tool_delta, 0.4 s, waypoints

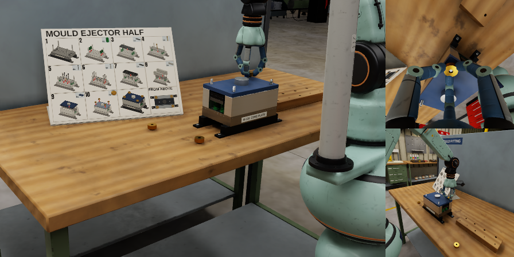R 192 333 1428, 0 100 0, 69 0 -73, 19, tips 0 -16 144, 18 11 145, -13 7 144. Base. Camera 1380, 1 35 94, 100 -4 0

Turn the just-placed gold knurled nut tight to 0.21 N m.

R501501499500500502504t500496500i503501500m498502500 B500500500
